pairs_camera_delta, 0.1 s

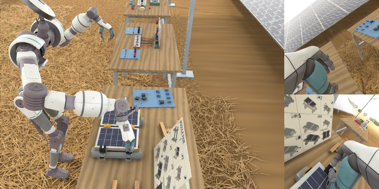R -77 308 1525, -3 83 56, 28 55 -79, 6, tips 24 39 133, 27 77 135, 9 54 92. L -319 -509 2404, -2 82 57, -100 -3 2, 40, tips 21 -28 153, 33 -89 155, 9 -88 155. Base. Camera 1232, 2 -83 -56

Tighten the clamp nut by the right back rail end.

R: position x=+1 y=+1 z=-1 rotation rx=+1.2 ry=-21.1 rz=-15.5 grip=-1 thumb thumb_x=+0 thumb_y=+0 thumb_z=+0 index index_x=+0 index_y=+0 index_z=+0 middle middle_x=+0 middle_y=+0 middle_z=+0 | L: position x=+0 y=+0 z=+0 rotation rx=+0.1 ry=+0.0 rz=+0.0 grip=-1 thumb thumb_x=+0 thumb_y=+0 thumb_z=+0 index index_x=+0 index_y=+0 index_z=+0 | base forward=+0 left=+0 turn_left=+0.0
